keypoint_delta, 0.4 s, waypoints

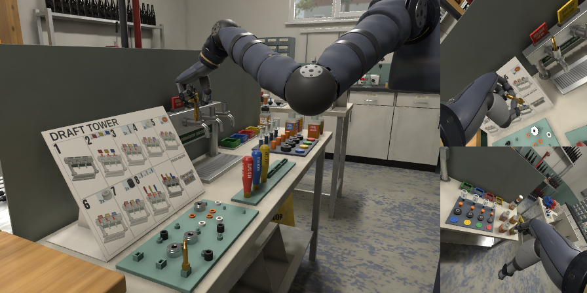R 632 7 1470, 0 100 0, -65 0 76, 96, tips 15 -12 123, 21 106 124, 4 106 125, -13 107 122, -28 104 102. L -73 141 932, 0 100 -1, 90 0 -44, 0, tips 18 -35 106, 19 -54 108, 7 -44 65, -10 -42 58, -22 -41 52. Base. Camera 1233, 0 26 97, 100 0 0

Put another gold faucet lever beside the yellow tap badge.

R500500500500500500500500500 L519450641500499501500499501t502496498i501504498m500500500r499499499l501501501
